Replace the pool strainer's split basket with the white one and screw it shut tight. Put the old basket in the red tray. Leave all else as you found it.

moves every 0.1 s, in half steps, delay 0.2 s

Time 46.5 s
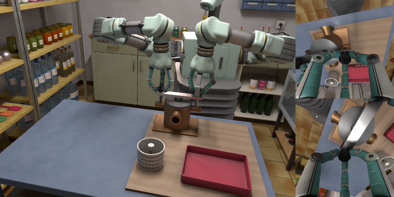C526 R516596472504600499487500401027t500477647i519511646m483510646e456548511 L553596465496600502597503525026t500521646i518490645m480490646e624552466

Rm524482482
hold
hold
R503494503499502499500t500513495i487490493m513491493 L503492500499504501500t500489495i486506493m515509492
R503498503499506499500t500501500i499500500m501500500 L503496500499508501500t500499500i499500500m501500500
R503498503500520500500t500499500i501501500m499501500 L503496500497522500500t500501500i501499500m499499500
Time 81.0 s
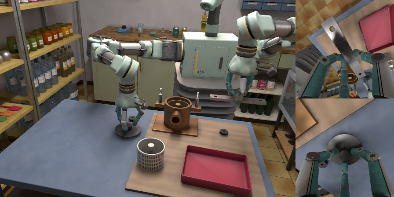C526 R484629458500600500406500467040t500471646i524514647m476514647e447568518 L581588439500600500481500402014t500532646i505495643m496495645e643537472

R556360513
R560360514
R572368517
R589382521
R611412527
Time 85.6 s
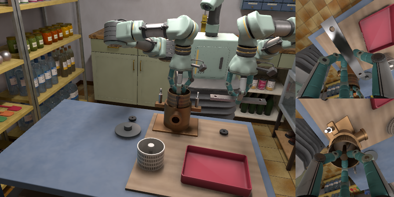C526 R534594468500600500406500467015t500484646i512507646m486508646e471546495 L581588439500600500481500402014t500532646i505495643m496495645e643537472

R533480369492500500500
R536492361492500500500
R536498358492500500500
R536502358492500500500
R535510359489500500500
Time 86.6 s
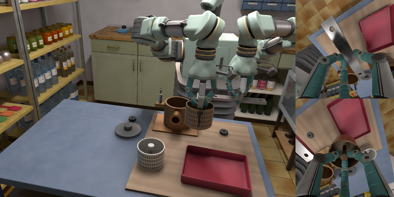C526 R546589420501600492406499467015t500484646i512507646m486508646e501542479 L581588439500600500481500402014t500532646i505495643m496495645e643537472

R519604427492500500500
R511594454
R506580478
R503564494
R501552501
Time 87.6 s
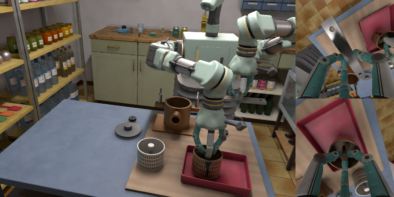C526 R551618400502599486405497467015t500484646i512507646m487508646e513562469 L581588439500600500481500402014t500532646i505495643m496495645e643537472

hold
hold
R500496503
hold
hold
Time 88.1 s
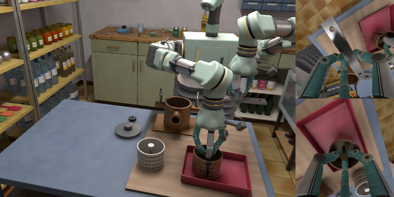C526 R551618400502599486405497467015t500484646i512507646m487508646e513562469 L581588439500600500481500402014t500532646i505495643m496495645e643537472

hold
R500500506t500510495i487492492m512492493
R500502506t500502499i498499499m502499499
Rt500499500i501501500m499500500
R500498506t500498500i502501500m498501500
R501480504t500497500i502501500m497501500
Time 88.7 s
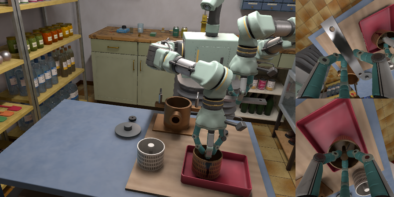C526 R551618400502599487405497467016t500483646i513507647m487509646e513562469 L581588439500600500481500402014t500532646i505495643m496495645e643537472

R500458506t500494500i506503499m495502500
R490426507500500500500
R477402511503500500500t500497500m496501501
R457384513504500502500
R440380518506500500500i501501501
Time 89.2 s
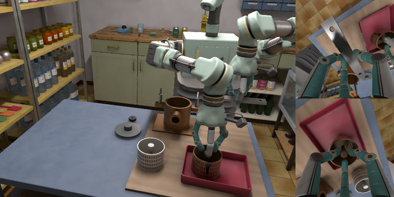C526 R550614401502599487405497467028t500477647i519510646m482511646e514559470 L581588439500600500481500402014t500532646i505495643m496495645e643537472

R419388522507500502500
R402404527508500500500
R385438530510500502500
R375474533510500502500
R379520532510500502500
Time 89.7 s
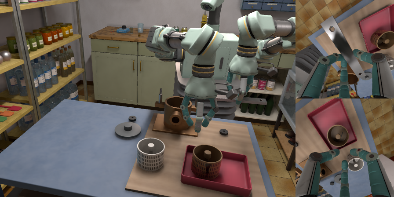C526 R536591404501600491406498467032t500476647i521512647m480511647e511545475 L581588439500600500481500402014t500532646i505495643m496495645e643537472

R387558530510500502500
R403588526
R419602522507500502500
R439590520507500502500
R459570514
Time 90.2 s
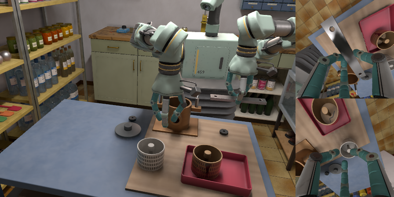C526 R515596408501600497406500467032t500476647i521512647m480511647e497548478 L581588439500600500481500402014t500532646i505495643m496495645e643537472

R477540511
hold
hold
hold
hold
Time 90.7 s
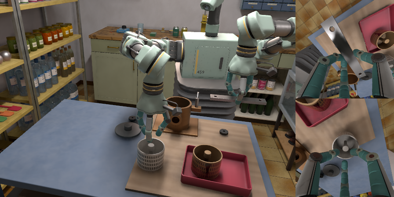C526 R506609410500600500406500467032t500476647i521512647m480511647e489555480 L581588439500600500481500402014t500532646i505495643m496495645e643537472

R503510500
R504524496
R504536493
R503542494
R503540497
R503534503
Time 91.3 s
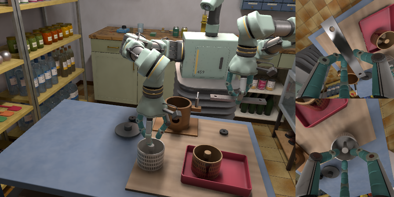C526 R506612410500600500406500467032t500476647i521512647m480511647e489557479 L581588439500600500481500402014t500532646i505495643m496495645e643537472

R501522504
hold
hold
hold
hold
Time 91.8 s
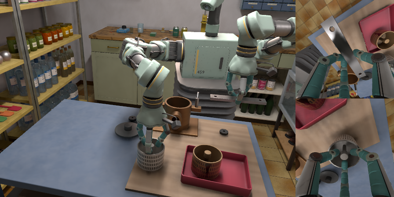C526 R506619409500600500406500467032t500476647i521512647m480511647e488560478 L581588439500600500481500402014t500532646i505495643m496495645e643537472

Rt500505500i495497500m505498500
hold
Rt500505500i495497500m505497500
Rt500505500i495497500m505497500
Rt500505500i495497500m505497500
Rt500500499i495497500m501499500
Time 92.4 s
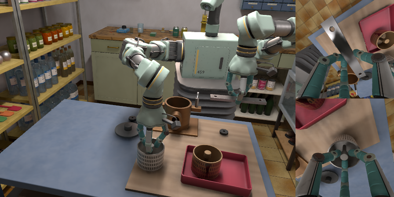C526 R506619409500600500406500467021t500481647i516509647m485509647e488561478 L581588439500600500481500402014t500532646i505495643m496495645e643537472

Rt500504498i494497497m506496497
Rt500511495i487493492m514491492
Rt500514494i484491490m517490490
Ri485491491
R504484504
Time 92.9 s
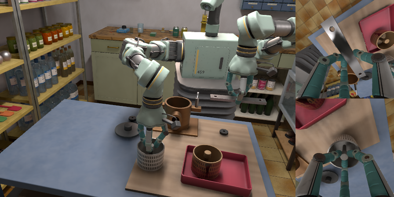C526 R506619409500600500406500467015t500483646i513507647m486508647e488561478 L581588439500600500481500402014t500532646i505495643m496495645e643537472

R504464504
R509434516
R517404536
R527382557t500513493i485490490m517490489
R534370570t500515493i483489489m519488488e484430535
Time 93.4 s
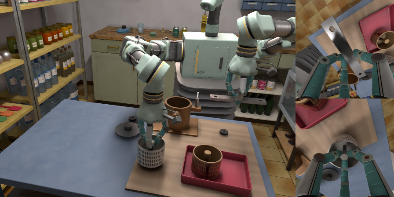C526 R507612410500600500406500467015t500484646i513507647m487508647e488556479 L581588439500600500481500402014t500532646i505495643m496495645e643537472

R538372580t500517492i481488487m521487486
R542378587t500517491i480488486m522487485
R547396599
R554420612
R560448625
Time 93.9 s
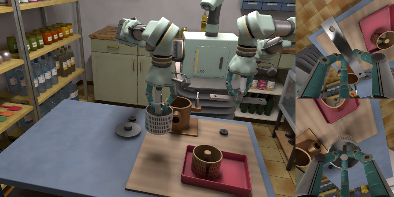C526 R514588425500600499406500467015t500484646i512507646m487508647e483542488 L581588439500600500481500402014t500532646i505495643m496495645e643537472

R564472635
R566486639
R567494640
R566502636
R562516629
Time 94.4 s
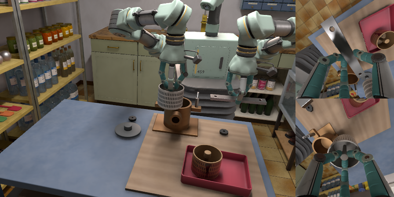C526 R525582447500600499406499467015t500484646i512507646m487508647e476537496 L581588439500600500481500402014t500532646i505495643m496495645e643537472

R550530602
R531546564
R516544532
R507530510
Rm521486486
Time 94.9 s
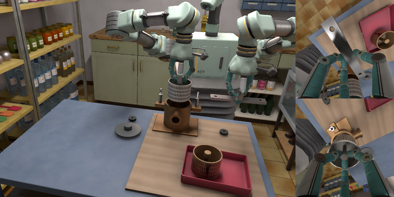C526 R534587468500600499406499467015t500484646i512507646m487508647e472540498 L581588440500600500481500402014t500532646i505495643m496495645e643537471

R503502503
hold
hold
hold
hold
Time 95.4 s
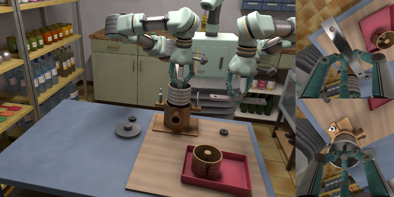C526 R535590469500600500406500467015t500484646i512507646m487508647e472542497 L581588439500600500481500402014t500532646i505495643m496495645e643537472

R501498501
R501504501
R503508500
R503510500
R501510501
R503510503
R501512504
R503512503i481487487
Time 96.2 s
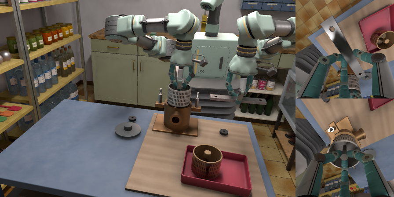C526 R535592468500600500406500467015t500484646i512507646m487508647e471544496 L581588439500600500481500402014t500532646i505495643m496495645e643537472

R503510503
hold
hold
hold
hold
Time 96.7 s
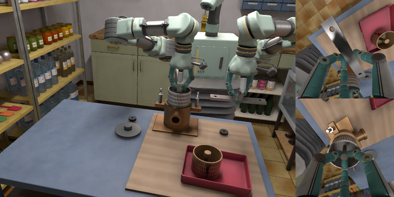C526 R535595468500600500406500467015t500484646i512507646m487508647e471545496 L581588439500600500481500402014t500532646i505495643m496495645e643537472

R501510501
R501524501
R501540501
R501548504
R501552504
R501552504
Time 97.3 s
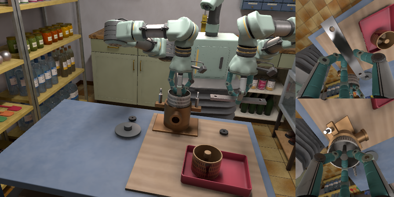C526 R534600468500600500406500467015t500484646i512507646m487508647e470548495 L581588439500600500481500402014t500532646i505495643m496495645e643537472

R503548503
R503544503
R503534503
R503526503
R503514503
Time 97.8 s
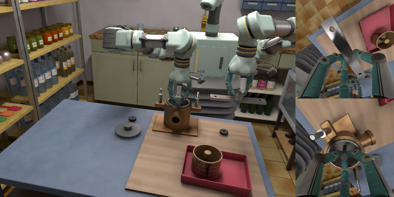C526 R534609468500600500406500467015t500484646i512507646m487508647e469553493 L581588439500600500481500402014t500532646i505495643m496495645e643537472

hold
hold
hold
R501498501t499513494i486490491m516489490
Rt500505498i495496497m506496497
Rt500499500i501500500m499500500
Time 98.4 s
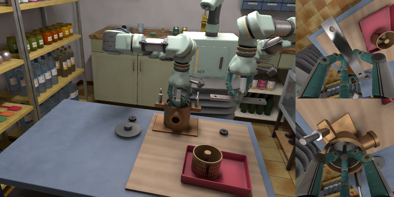C526 R535612468500600500406500467015t500484646i512507646m487508647e469556493 L581588439500600500481500402014t500532646i505495643m496495645e643537472

Rt500498500i501501500m498501500
Rt500497500i502501500m497501500
Rt500496500i503502500m497502500
Rt500495500i506503500m495503500
Rt500498500i505503500
Rt500499500i503502500
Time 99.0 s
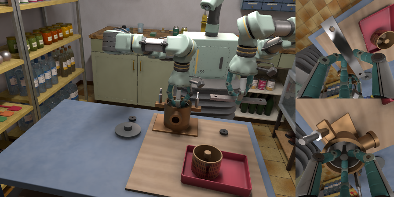C526 R534612468500600500406500467022t500479647i515509647m483509647e469556493 L581588439500600500481500402014t500532646i505495643m496495645e643537472

hold
R503494503
R501480501i503502501
R503458503
R501426501
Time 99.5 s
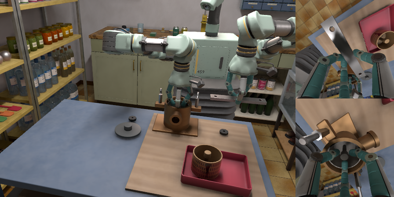C526 R535612468500600500406500467029t500477647i518511646m480512647e469556493 L581588439500600500481500402014t500532646i505495643m496495645e643537472

R500400503i501500500
R490382501i499500500
R473382498
R439410491
R406446482
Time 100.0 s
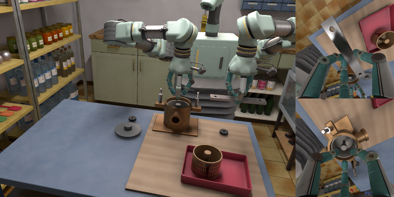C526 R533594468500600500406500467031t500477647i520512647m480512647e470545497 L581588439500600500481500402014t500532646i505495643m496495645e643537472

R380478478
R369494475
R369508475
R373524477
R386550479
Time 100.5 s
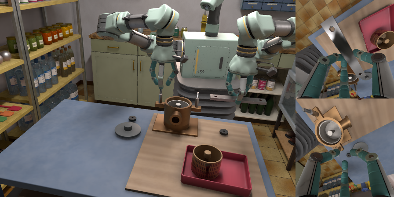C526 R514588464501600500406501467031t500477647i520512647m480512647e462543507 L581588439500600500481500402014t500532646i505495643m496495645e643537471

R399574480
R416596484
R427608487
R438614490
R448612492
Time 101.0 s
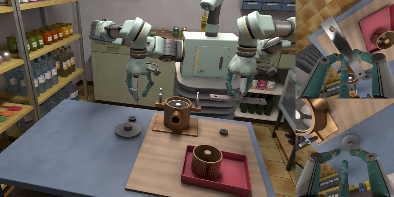C526 R492600459500600500406501467031t500477647i520512647m480512647e453551515 L581588439500600500481500402014t500532646i505495643m496495645e643537471

R465594495
R482572498
R496542501
hold
R503504503
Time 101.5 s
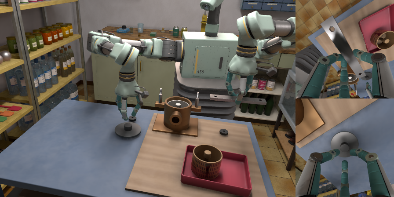C526 R484620457500600500406500467031t500477647i520512647m480512647e448562518 L581588439500600500481500402014t500532646i505495643m496495645e643537472

hold
hold
R503510503t500492500i507503500m494504500
R503524503t500490500i509504500m492505500
R503538503
R503544503
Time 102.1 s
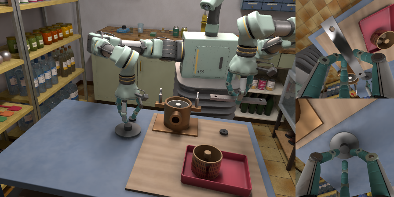C526 R484622457500600500406500467038t500472647i523513647m477514647e447564518 L581588439500600500481500402014t500532646i505495643m496495645e643537472

R503542503
R503536503
R503522503
hold
R501502501
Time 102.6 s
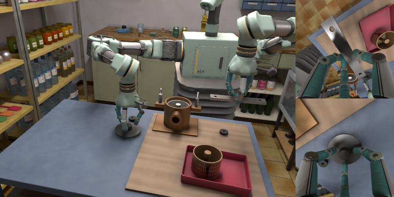C526 R484630458500600500406500467050t500467647i529516647m472517647e447568518 L581588439500600500481500402014t500532646i505495643m496495645e643537472

hold
hold
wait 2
Rt500505500i495498500m504497500
Ri494497500m505497500
Rt500505500m505497500
